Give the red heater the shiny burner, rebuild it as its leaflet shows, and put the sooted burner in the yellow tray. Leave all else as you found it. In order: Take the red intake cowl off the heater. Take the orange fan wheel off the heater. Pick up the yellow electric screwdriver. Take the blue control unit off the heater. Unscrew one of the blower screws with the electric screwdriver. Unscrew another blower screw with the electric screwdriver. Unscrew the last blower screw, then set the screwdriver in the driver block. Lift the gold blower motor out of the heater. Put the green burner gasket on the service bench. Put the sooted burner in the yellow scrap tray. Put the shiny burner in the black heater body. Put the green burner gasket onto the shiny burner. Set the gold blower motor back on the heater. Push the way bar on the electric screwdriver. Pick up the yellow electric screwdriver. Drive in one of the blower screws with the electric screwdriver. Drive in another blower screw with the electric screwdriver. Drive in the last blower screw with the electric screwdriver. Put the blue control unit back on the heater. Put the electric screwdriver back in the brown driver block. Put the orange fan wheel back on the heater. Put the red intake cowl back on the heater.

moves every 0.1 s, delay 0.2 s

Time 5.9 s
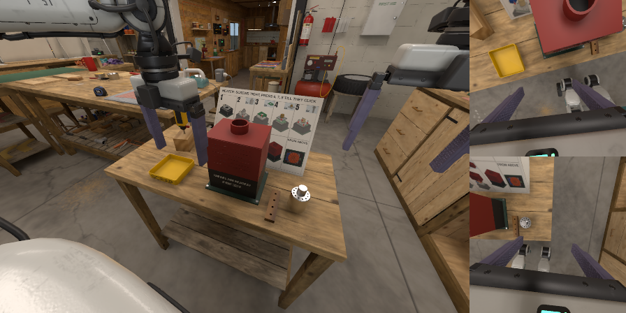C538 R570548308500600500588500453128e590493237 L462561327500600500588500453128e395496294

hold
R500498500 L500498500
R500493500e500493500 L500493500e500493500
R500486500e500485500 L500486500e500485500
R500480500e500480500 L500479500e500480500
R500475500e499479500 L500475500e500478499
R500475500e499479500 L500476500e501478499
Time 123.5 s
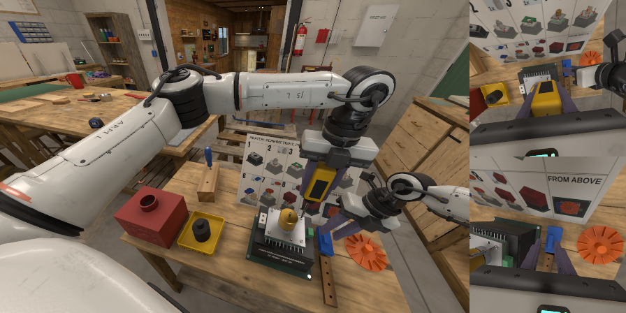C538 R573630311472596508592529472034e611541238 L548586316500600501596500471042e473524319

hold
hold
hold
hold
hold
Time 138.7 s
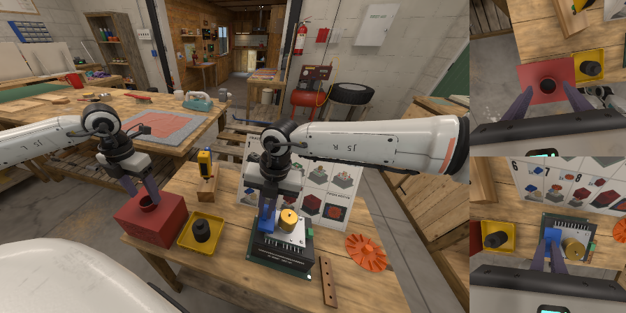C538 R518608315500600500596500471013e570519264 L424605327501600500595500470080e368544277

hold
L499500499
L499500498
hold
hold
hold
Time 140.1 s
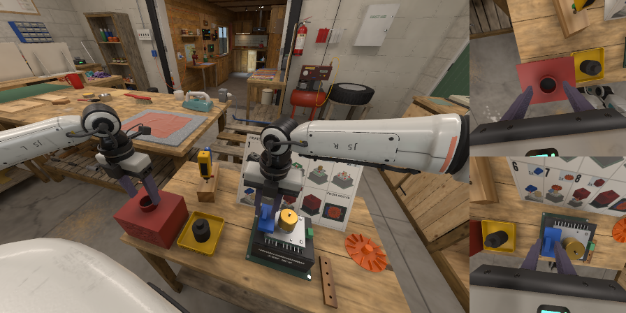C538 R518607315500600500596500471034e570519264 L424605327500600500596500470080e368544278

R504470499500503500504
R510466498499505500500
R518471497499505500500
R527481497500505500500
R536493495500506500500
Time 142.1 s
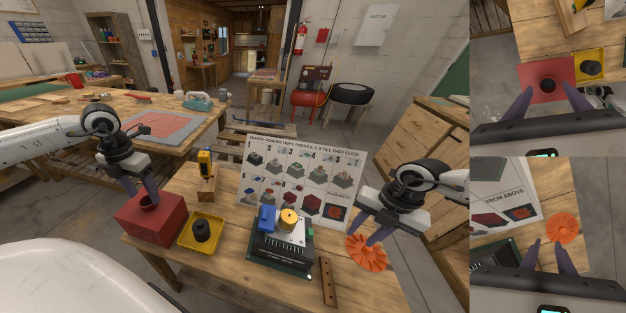C538 R596628305500600499572500431038e610530238 L424605327500600500596500470080e368544277

R519512497
R508505499500501500500
hold
hold
hold
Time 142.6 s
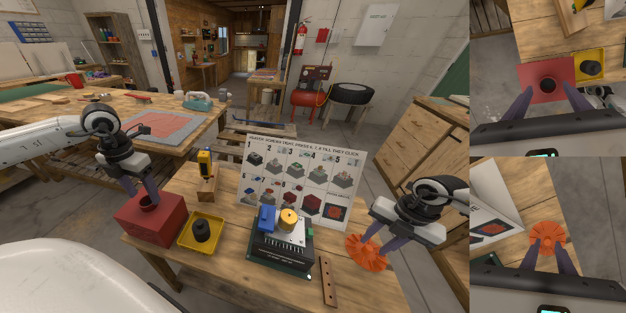C538 R605634303500600500569500427038e611534236 L424605327500600500596500470080e368544277

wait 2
R500500501
hold
R499500501
hold
R500500500
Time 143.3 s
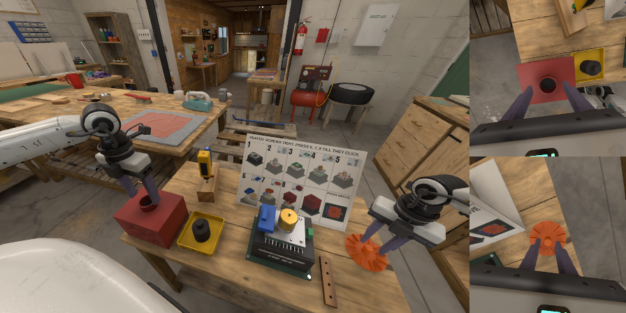C538 R605634304500600500569500427038e611534236 L424605327500600500596500470080e368544277

R500501500
R500508499
R500515499
R500515499
R500511500
hold
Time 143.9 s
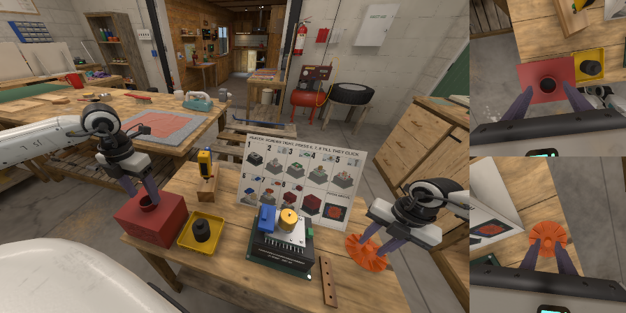C538 R605638303500600500569500427038e611537237 L424605327500600500596500470080e368544277

hold
R500500500500501500462
hold
R500500500500500500500
hold
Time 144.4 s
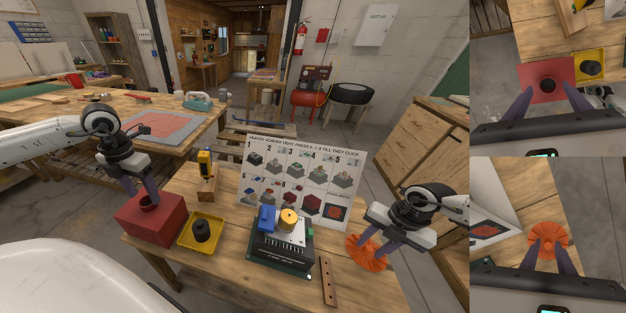C538 R605640303500600500568500427038e611538237 L424605327500600500596500470080e368544278

hold
hold
R500498500
R499487500500498500500
R496474501500497500500e501483496
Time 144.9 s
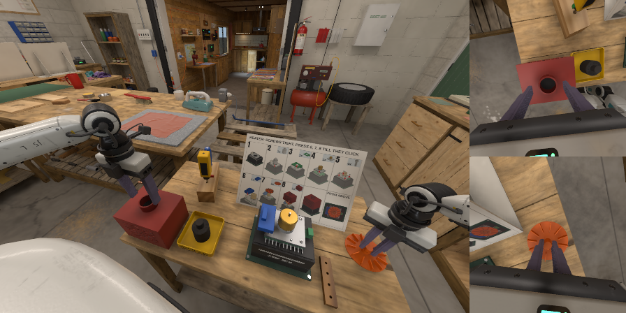C538 R605640303500600500568500427021e611538237 L424605327500600500596500470080e368544277

R488463502500495500500e499475497
R480458501499493500500
R472458502499492500500
R467461503500492500500
R463464504500492500500
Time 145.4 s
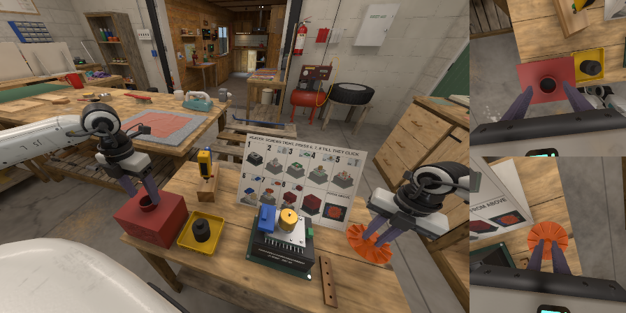C538 R599623304500600500575500433021e611528236 L424605327500600500596500470080e368544278

R460467504499492501500
R458470504499492501500
R457471504500492500500e484481511
R455473504500492500500e482483513
R455474504500492500500e481486514 L500500500
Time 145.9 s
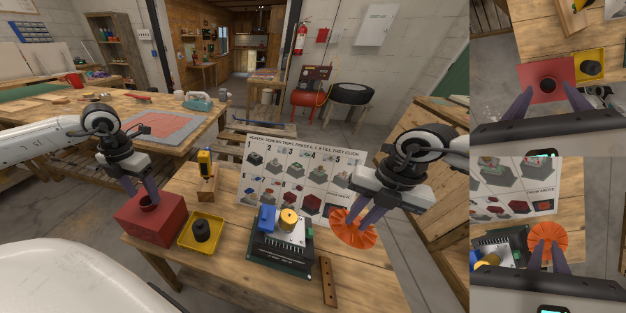C538 R577604306500600500584500446021e606518239 L424605327500600500596500470080e368544278

R454475504500492501500e479486514
R455475504500492501500
R454477505500492500500
R454481504500492500500
R459490504500493501500
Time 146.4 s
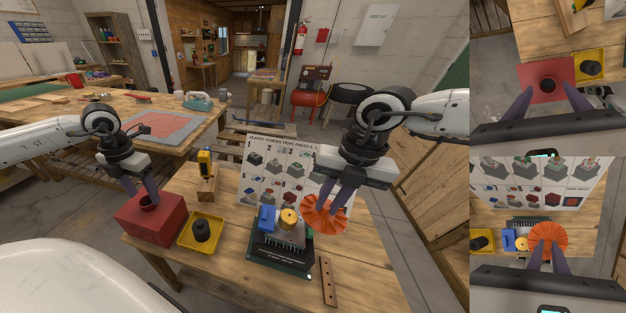C538 R552590308500600500591500459021e594509246 L424605327500600500596500470080e368544278

R468500503500494501500
R480510502500496500500
R489514502500497500500e493503506
R496510500
R499504500
